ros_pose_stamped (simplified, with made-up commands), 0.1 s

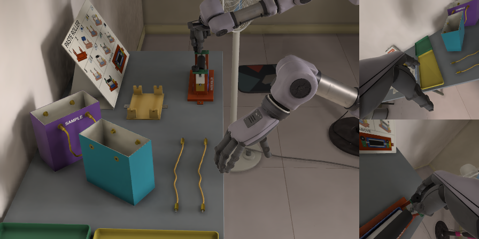R 311 -554 126, 0 0 -100, 15 -99 0, 16, tips 15 31 124, 22 64 125, 5 59 123, -12 43 56, -28 41 51. L 399 321 286, 0 0 -100, -100 0 0, 96, tips 15 12 123, 26 -105 124, 5 -106 125, -16 -106 122, -40 -102 103. Base. Camera 697 1205 1041, -14 -81 -57, -98 19 -3
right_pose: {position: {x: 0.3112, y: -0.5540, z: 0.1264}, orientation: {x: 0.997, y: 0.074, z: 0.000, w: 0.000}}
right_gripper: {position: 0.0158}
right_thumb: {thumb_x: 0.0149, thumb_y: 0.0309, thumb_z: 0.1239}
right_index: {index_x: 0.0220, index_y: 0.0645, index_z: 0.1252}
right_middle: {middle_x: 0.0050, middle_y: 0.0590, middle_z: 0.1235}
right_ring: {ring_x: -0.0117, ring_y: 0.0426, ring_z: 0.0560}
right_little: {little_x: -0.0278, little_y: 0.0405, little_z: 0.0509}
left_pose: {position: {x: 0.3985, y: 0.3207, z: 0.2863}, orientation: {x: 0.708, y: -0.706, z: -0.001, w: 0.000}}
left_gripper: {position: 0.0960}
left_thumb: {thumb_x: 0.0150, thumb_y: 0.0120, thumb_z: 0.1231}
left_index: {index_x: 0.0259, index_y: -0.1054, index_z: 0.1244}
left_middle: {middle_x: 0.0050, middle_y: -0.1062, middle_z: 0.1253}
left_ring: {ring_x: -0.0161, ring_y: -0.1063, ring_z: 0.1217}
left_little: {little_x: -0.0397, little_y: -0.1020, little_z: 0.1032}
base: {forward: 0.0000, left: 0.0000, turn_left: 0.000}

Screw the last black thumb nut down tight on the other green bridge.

right_pose: {position: {x: 0.3166, y: -0.5548, z: 0.1270}, orientation: {x: 0.988, y: -0.151, z: 0.000, w: 0.000}}
right_gripper: {position: 0.0011}
right_thumb: {thumb_x: 0.0221, thumb_y: 0.0518, thumb_z: 0.1172}
right_index: {index_x: 0.0211, index_y: 0.0499, index_z: 0.1206}
right_middle: {middle_x: 0.0050, middle_y: 0.0570, middle_z: 0.1225}
right_ring: {ring_x: -0.0115, ring_y: 0.0418, ring_z: 0.0567}
right_little: {little_x: -0.0276, little_y: 0.0406, little_z: 0.0510}
left_pose: {position: {x: 0.4000, y: 0.3204, z: 0.2868}, orientation: {x: 0.708, y: -0.706, z: 0.000, w: 0.001}}
